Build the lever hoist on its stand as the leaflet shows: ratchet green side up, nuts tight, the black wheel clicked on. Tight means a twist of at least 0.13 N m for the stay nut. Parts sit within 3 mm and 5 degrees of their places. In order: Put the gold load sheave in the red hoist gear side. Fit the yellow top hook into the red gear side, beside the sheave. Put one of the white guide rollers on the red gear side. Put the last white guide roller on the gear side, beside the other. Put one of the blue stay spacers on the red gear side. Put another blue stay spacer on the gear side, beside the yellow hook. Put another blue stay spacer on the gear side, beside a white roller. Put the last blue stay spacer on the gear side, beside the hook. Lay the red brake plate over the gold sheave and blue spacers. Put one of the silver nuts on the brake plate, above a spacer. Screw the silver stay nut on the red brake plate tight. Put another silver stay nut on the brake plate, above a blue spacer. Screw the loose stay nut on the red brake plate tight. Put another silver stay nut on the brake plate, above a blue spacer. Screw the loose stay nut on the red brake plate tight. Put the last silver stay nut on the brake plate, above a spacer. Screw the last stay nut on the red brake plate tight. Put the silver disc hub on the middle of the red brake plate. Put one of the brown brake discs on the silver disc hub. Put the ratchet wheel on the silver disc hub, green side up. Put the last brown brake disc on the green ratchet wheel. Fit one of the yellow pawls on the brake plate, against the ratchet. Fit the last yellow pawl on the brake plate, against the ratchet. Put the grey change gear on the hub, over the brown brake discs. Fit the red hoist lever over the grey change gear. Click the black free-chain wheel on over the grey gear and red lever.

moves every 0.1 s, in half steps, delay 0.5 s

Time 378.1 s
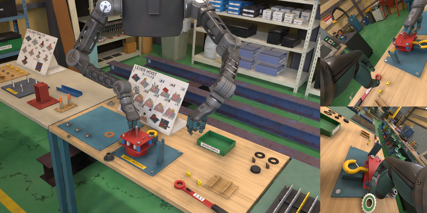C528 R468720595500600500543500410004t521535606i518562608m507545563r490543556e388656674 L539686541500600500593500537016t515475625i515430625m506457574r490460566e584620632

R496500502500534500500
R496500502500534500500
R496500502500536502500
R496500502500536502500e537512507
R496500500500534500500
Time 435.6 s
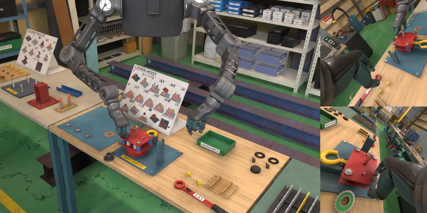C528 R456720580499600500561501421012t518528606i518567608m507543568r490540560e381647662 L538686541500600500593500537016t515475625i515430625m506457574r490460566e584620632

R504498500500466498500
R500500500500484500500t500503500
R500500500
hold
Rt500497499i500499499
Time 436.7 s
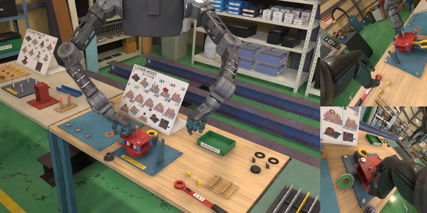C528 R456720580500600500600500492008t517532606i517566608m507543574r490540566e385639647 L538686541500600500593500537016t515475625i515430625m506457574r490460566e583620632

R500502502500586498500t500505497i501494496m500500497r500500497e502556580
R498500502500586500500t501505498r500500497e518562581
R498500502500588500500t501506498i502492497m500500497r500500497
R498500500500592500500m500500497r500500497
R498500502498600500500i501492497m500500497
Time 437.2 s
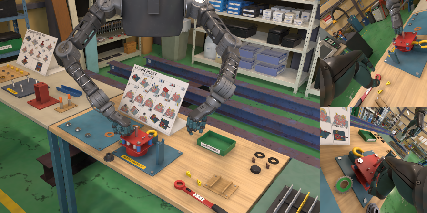C528 R456719580500600500595500470005t518533606i518562608m507543574r490540565e381639650 L538686541500600500593500537016t515475625i515430625m506457574r490460566e583620632

R498502502500610502500t500506498m500500497r500501497
R498502502500620502500i501492496m500500497
R496502502500614502500m500500497r500501498
R496502502500600502500e601528502
R496502502500570502500t500507497m500501498r500501498e559510484
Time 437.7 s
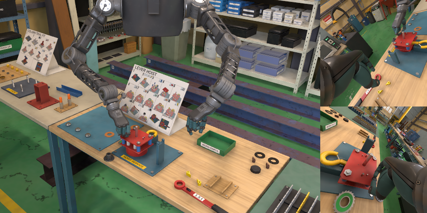C528 R456719580501600501549500413004t518534605i519562608m507543569r490540561e386652668 L538686541500600500593500537016t515475625i515430625m506457574r490460566e583620632

R496502502500540502500t500506497
R496502502502512502500t500503499i500497499r500501500e503498490
R496502502502494502500t500499500i500501500m500499501r500499501
R496504500500456502500t500497500i500503500
R498504500500412500500t500496500i500505500
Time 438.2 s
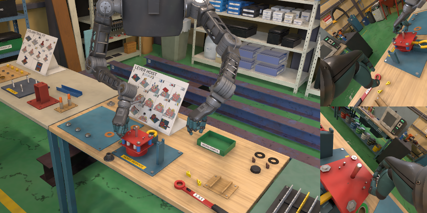C528 R456719581501600500459500409004t518534606i518562608m507543565r490542557e413666679 L539686541500600500593500537016t515475625i515430625m506457574r490460566e583620631

R498502500500382500500e370456486
R500500500500372500500t499497500i499502500m500500503r500499503
R500500500500382498500m500500506r500499506
R502498500500394498500m500500506
R502498498500404498500m499500506r500500505
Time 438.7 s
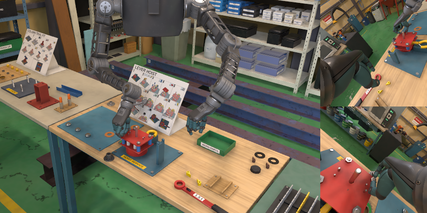C528 R456720581500600500453500412006t518532606i518562608m507543564r490542557e412666676 L539686541500600500593500536016t515475625i515430625m506457574r490460566e583620632

R500498496500412498500t500499501
R498498496500418498500r500500502
R500500498502420498500m500501501r500500501
R502500500502422498500
R504498500500426498500t500504500
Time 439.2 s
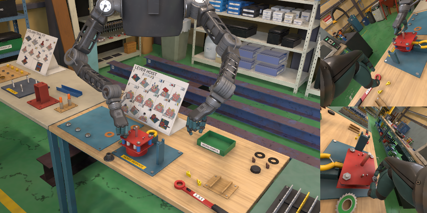C528 R455720581499600500548501412011t517528606i517566608m507543570r490540562e385652667 L538686541500600500593500537016t515475625i515430625m506457574r490460566e584620632

R504498500500444498500t500505500m500500501
R502498500500468500500
R500500500500490500500
R500500500500508500500t500501500
R500502500502538500500t500501500
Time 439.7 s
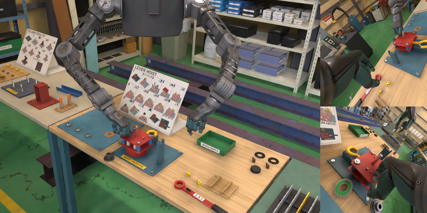C528 R455720580499600500594501465013t517527607i517567608m506543574r490540566e382640652 L538686541500600500593500537016t515475625i515430625m506457574r490460566e584620632

R500500500502566500500t500498499i500498499e476516546
R500500502500584500500t501501498i501496498m500500499r500500499e489542573
R500500504500588500500t501504497i501493497m500500497r500500497e504554584
R500500502498588500500t500506497i501493497m500500497
R498498498498586500500t500505498i501494498m500500497r500500497
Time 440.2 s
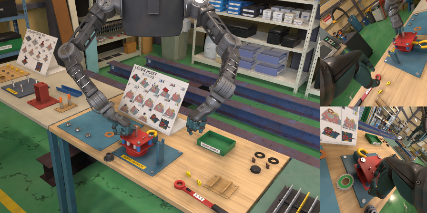C528 R456720580500600500599500489008t517532607i517567608m506543574r490540566e385640649 L538686541500600500593500537016t515475625i515430625m506457574r490460566e584620632

R496498498498594500500i501494498m500500497r500500497
R498498500500602500500t501505498m500500497
R498500500500610500500t501506498m500500497r500501497
R498500500500618500500i501494498m500500497
R498500502500610502500m500500497r500501497e625542524
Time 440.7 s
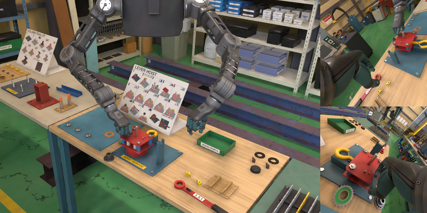C528 R456720580500600501571501430005t518534605i518563606m506543572r490540563e384649664 L539686541500600500593500537016t515475625i515430625m506457574r490460566e584620632

R498502502500592502500t500507497i501494498m500500497e581518490
R498502502500564502500i501493498r500501498e535502471
R498502500500538502500m500501498e511496471
R498502500502514502500t500503499i500497499m500501500
R498504500502496502500t500500499i500501500m500500501r500499501
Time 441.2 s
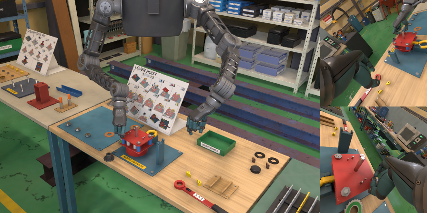C528 R455720581501600500491500400004t519534606i518562607m506543567r490541559e404664679 L538686541500600500593500537016t515475625i515430625m506457574r490460566e583620632

R498504500502460500500t500498501i500503500
R498504500500414500500t500497501i500505500e404476501
R498502500500382500500t500497501
R500500500500372500500t500498500i500501500
R504498500500380498500t499498499m500499503r500500503
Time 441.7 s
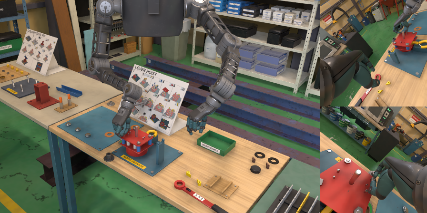C528 R456719581500600499444500417004t518533606i518561607m506544563r490542556e415666676 L539686541500600500593500537016t515475625i515430625m506457574r490460566e583620632

R502498498500394498500m500499505r500499504
R500500498500404498500t499498500i499501500m500500506r500499506
R500500498500410498500m500501505r500499505
R500498498500416498500m500501504r500500504
R500498498502420498500
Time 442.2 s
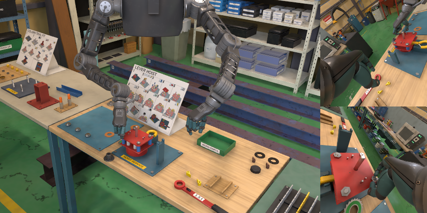C528 R455720581499600500510501401010t519530607i518566607m506544565r490541557e394659674 L538686541500600500593500536016t515475625i515430625m506457574r490460566e583620632

R502498498502424498500m500500502e511472447
R502498498500426498500t500501500i500499500r500500501
R502498498500442498500t500505500i500495500
R502500500500464498500
R502500500500484500500i501495500
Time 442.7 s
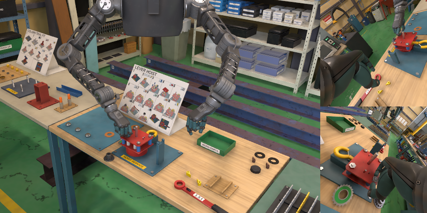C528 R455720580499600500580501440012t517528606i517567607m506543572r490540565e380643658 L538686541500600500593500537016t515475625i515430625m506457574r490460566e583620632

R500500500500494500500i501495500
Rt500501500i500501500
Rt500499499i500498499
Rt500502497i500495497m500500497r500500497
R500500500500508500500t500505497i501492496
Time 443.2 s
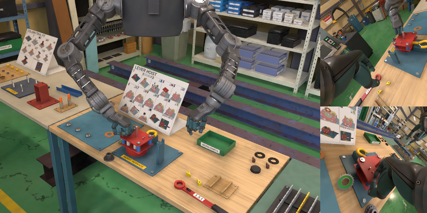C528 R456720580500600500599500489007t517531606i518563608m506543574r490540566e385640648 L538686541500600500593500537016t515475625i515430625m506457574r490460566e584620632

R498500500502540500500t501505498m500500497r500500497
R498500502502572500500t501506498i502492497m500500497r500500497e473518551
R498500502500588500500m500500497e487544578
R496500502500590500500m500500497r500500497e504556586
R496500504500588500500i501491496m500500497r500501497
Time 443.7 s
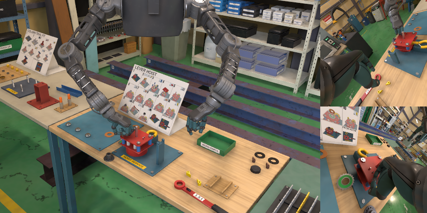C528 R456720580500600500600500492005t517533605i518561608m506543572r490540564e385640648 L539686541500600500593500537016t515475625i515430625m506457574r490460566e584620632

R498500504500588500500t501506498m500500497
R498500502500594500500m500500497r500501497
R498500502500602500500
R498500502500612500500m500501498r500501498
R496500502500620500500
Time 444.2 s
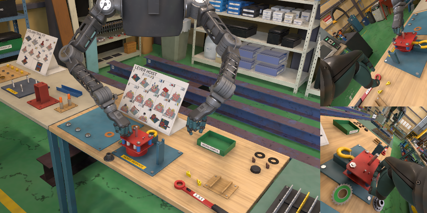C528 R456720580500600501576500435004t518533605i519561608m506544568r490540560e383647660 L539686541500600500593500537016t515475625i515430625m506457574r490460566e583620632

R496500502500612502500e625542526
R498500504500594502500e592520495
R498500502500564502500e546506480
R498500502500534502500t500505498i501493496r500501500
R498502502500508502500t500502499i500497498e497498490
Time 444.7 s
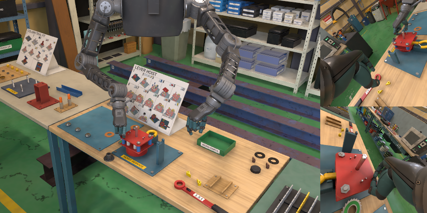C528 R456720580501600501500501400004t518533606i519561609m506544564r490542556e398661676 L538686541500600500593500537016t515475625i515430625m506457574r490460566e583620632

R498502502500490502500t500499500i500501500r500499500e480496498
R498502500500448500500t500497500i500503500r500499500
R498502500500404500500t500495500i500506500
R498502500500378500500t499496501i499506500m500499504r500499504e368452482
R500500500498374500500i499503499m500499507r500498506
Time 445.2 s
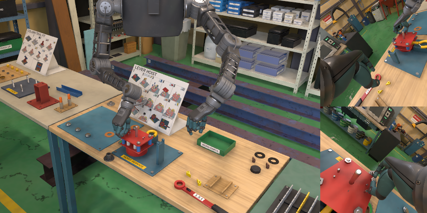C528 R456720581501600500444500417005t519533606i519561609m506545563r490543556e417667677 L538686541500600500593500537016t515475625i515430625m506457574r490460566e584621632

R502498498498384498500t499499500m500499507r500498506
R502498500500396498500m500500506r500499506
R502498498502406498500i500499500m500500504r500500504
R500498496500414498500
R500498496500418496500
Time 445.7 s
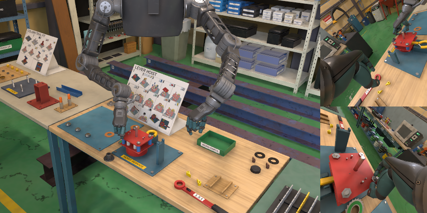C528 R455720581499600501506501400012t518528606i518567609m506544566r490541558e399662676 L538686541500600500593500536016t515475625i515430625m506457574r490460566e584620632

R500498498500420498500r500500501
R502498498500422498500m500500501
R504498498500430498500t500505500
R504498500502450498500
R502498500500472500500
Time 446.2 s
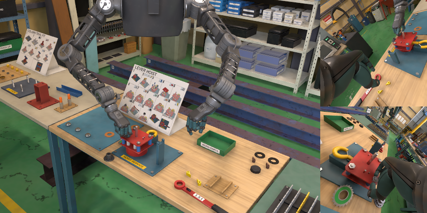C528 R455720580499600500578501438012t518527606i517566608m506543574r490540565e381645660 L538686541500600500593500537016t515475625i515430625m506457574r490460566e584620632

R500500500500494500500
R500500500500512500500t500501500
R500500500502544500500t500501500
R500500502500574500500t500498500i500498499e479522554
R500500502500590500500t500501498i500495498m500500498r500500498e494550583
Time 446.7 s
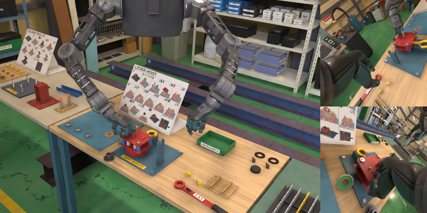C528 R456720580500600500599500489008t518531606i517566608m506543574r490540566e385641649 L538686541500600500593500537016t515475625i515430625m506457574r490460566e584620632

R500500504500592498500t500505497i501493497m500500497r500500497e512560585
R500500500500590500500t501506497i501493497m500500497r500500497
R498498498500590500500t501506498m500500497r500500497
R498498498498598500500i501494498m500500497r500500497
R498500500498606500500m500500497r500500497
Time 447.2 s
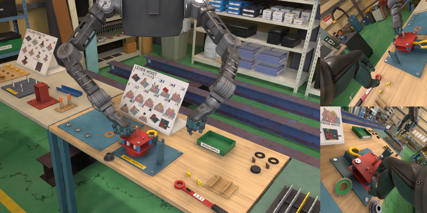C528 R456720580500600500590500457007t517532606i517565607m506543574r490540566e383642653 L538686541499600500593500536016t515475625i515430625m506457574r490460566e583620632

R498500502500614502500t500506497i501494498m500500497r500501497
R498500502500618502500m500500497r500501497
R498500502500604502500e607530508
R498502502500582502500t500507497i501494498m500500497r500501498e560508478
R498502500500552502500e523498470
